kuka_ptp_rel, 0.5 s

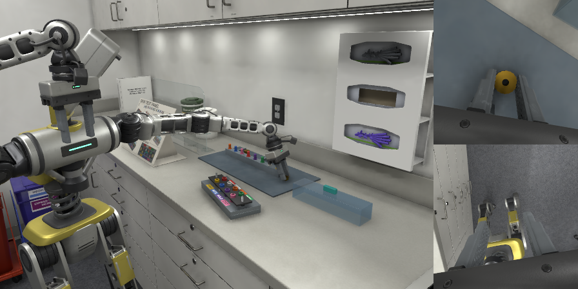R joints 151 27 -114 84 141 -105 52, 369 -135 406, 0 0 -100, 0 -100 0, 47. L joints 69 74 -76 37 106 -64 -41, 436 697 27, 38 1 -92, 3 -100 0, 27. Torso joints 449. Base. Camera 1080 -510 610, -61 73 -31, 77 63 -4

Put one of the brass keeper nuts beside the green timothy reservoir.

L: PTP_REL {A1 9.30, A2 6.27, A3 2.18, A4 14.33, A5 -10.97, A6 -8.08, A7 14.76}
L: GRIP(0.0)
